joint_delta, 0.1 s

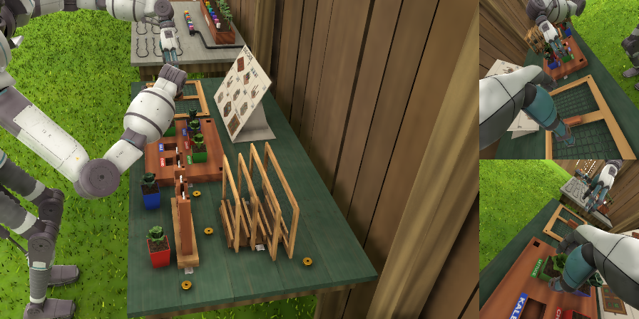R joints 63 19 -45 104 64 -84 -30, 612 94 109, -1 1 -100, 3 100 1, 66, tips 21 14 153, 34 100 154, 9 101 154. L joints 85 75 -67 92 117 -70 -71, 642 454 176, 0 0 -100, -17 98 0, 119, tips 22 14 152, 30 -130 154, 6 -130 154. Torso joints 463. Base. Camera 569 -1377 939, 18 79 -58, 98 -20 3

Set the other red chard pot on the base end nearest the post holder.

R523496509514515474524501t500500500i500500500m500499500 B500500500
